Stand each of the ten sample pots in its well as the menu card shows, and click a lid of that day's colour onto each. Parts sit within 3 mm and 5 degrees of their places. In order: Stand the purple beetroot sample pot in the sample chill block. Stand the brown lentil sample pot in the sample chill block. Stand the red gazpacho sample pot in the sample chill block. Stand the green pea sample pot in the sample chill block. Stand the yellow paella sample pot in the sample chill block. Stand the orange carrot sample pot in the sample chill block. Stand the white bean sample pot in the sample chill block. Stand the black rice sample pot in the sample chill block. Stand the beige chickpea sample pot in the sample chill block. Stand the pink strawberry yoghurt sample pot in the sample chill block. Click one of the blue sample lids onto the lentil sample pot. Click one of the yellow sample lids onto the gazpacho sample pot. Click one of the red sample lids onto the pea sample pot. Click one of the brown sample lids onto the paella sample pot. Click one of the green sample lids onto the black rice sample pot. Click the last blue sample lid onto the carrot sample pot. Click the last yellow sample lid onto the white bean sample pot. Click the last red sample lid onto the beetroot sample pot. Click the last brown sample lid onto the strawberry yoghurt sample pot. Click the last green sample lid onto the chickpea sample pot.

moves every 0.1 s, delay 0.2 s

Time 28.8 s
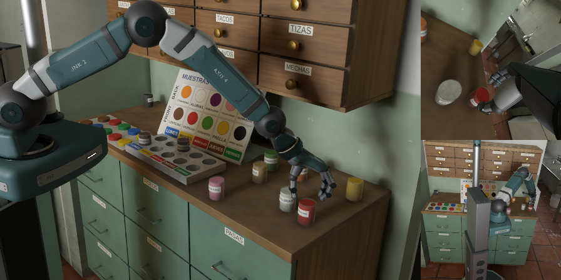C522 R566647505500600500600500506054t515513624i521581625m504581625e470539496

R499514500
R499516500
R499513500t500506500i500494500m501495500
R500508500t500512500i500488500m501489500
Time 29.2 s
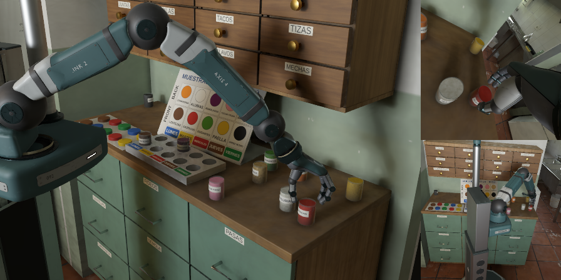C522 R566651505500600500600500506054t515513624i521581625m504581625e471540496

R499505500t500503500i500498500m500499500
R500502500t501514497i499492498m500497499
Rt502527493i499484496m500494498
Rt503535488i499477493m500489497
